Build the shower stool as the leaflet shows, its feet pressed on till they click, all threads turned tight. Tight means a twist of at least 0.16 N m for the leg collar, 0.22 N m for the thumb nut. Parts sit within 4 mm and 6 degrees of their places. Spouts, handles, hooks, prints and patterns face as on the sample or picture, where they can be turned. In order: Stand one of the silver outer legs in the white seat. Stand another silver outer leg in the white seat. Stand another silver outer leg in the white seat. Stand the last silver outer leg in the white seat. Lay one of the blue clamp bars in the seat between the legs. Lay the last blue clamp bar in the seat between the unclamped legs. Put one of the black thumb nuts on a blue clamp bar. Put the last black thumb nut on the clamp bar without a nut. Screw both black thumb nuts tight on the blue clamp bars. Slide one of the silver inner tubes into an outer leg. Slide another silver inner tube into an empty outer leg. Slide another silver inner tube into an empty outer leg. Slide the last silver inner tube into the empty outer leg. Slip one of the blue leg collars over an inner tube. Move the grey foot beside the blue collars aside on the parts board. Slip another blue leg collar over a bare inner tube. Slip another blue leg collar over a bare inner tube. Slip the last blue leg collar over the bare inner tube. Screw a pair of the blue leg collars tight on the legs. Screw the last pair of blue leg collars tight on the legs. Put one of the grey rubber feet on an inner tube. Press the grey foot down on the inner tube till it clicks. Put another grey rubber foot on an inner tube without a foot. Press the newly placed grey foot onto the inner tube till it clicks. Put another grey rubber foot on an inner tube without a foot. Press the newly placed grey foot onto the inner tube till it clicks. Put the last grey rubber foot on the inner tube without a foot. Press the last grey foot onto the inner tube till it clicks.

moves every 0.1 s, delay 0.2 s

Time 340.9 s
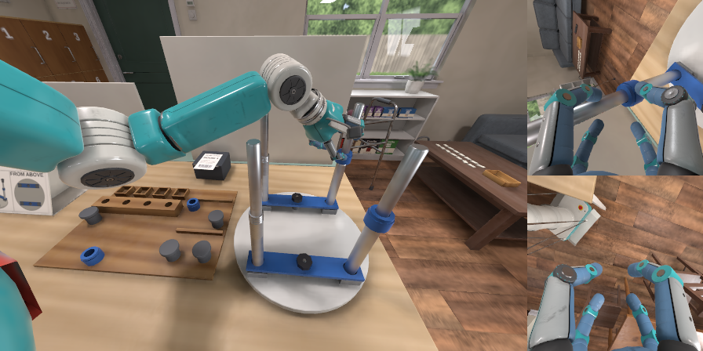C536 R616497223500600500585500447046t500470623i529500623m500530623r470500623e625449151 L543542343570564533489554417062t500541623i534500622m500466622r461500623e440531307 E532536

L465481489500482500500
L465481490499481500500
L464481491499480500500i501500500
L463482492500480500500e493505492
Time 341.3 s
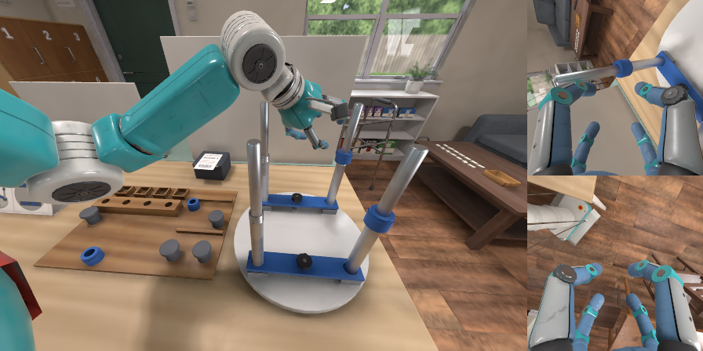C536 R616497223500600500585500447046t500470623i529500623m500530623r470500623e625449151 L530535339562564546506554416065t500540623i539500623m500461623r461500623e434534303 E532536

L464482494500481500500
L464483495500481500500
L465489496499481500500
L466496497499481500500
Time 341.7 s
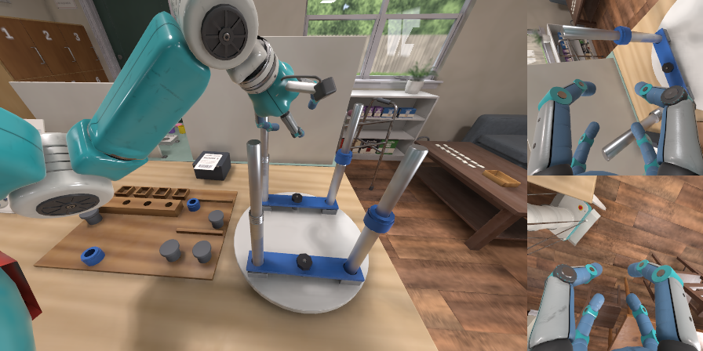C536 R616497223500600500585500447046t500470623i529500623m500530623r470500623e625449151 L512527336544564563533554422065t500540623i539500623m500461623r461500623e432537298 E532536

L466508498500482501500
L465519499500482501500e480509483
L465530501500482500500e474510477
L466538502500482500500e473510471
